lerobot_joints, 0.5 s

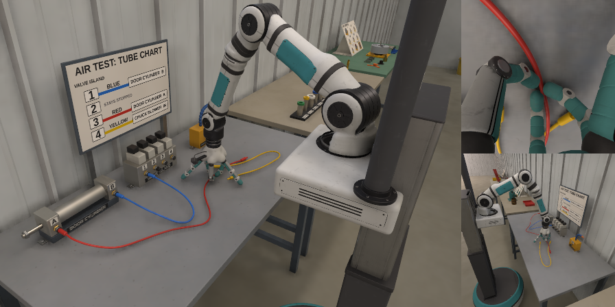R joints 11 55 103 0 22 55, 549 -97 2, 0 0 -100, 41 -91 0, 12, tips 0 -11 135, 113 -37 129, 9 11 135, -11 12 135, -113 -37 129. Torso joints 837. Base. Camera -104 882 771, 44 -75 -49, -85 -52 3
{"j1.pos": 11.3, "j2.pos": 54.9, "j3.pos": 103.3, "j4.pos": -0.4, "j5.pos": 21.5, "j6.pos": 55.2, "grip.pos": 7, "thumb_x.pos": 0.0, "thumb_y.pos": -10.7, "thumb_z.pos": 134.7, "index_x.pos": 113.0, "index_y.pos": -36.9, "index_z.pos": 128.8, "middle_x.pos": 9.3, "middle_y.pos": 10.8, "middle_z.pos": 134.9, "ring_x.pos": -11.0, "ring_y.pos": 12.5, "ring_z.pos": 134.7, "little_x.pos": -112.8, "little_y.pos": -37.0, "little_z.pos": 129.1, "t1.pos": 837.1, "forward.pos": 0.0, "left.pos": 0.0, "turn_left.pos": 0.0}

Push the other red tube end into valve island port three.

{"j1.pos": 11.2, "j2.pos": 54.5, "j3.pos": 103.7, "j4.pos": -0.2, "j5.pos": 21.8, "j6.pos": 55.1, "grip.pos": 0, "thumb_x.pos": 0.0, "thumb_y.pos": 9.8, "thumb_z.pos": 115.0, "index_x.pos": 103.0, "index_y.pos": -33.3, "index_z.pos": 137.6, "middle_x.pos": -4.4, "middle_y.pos": -5.9, "middle_z.pos": 116.7, "ring_x.pos": 3.5, "ring_y.pos": -4.7, "ring_z.pos": 118.6, "little_x.pos": -103.1, "little_y.pos": -33.8, "little_z.pos": 137.4, "t1.pos": 836.9, "forward.pos": 0.0, "left.pos": 0.0, "turn_left.pos": 0.0}
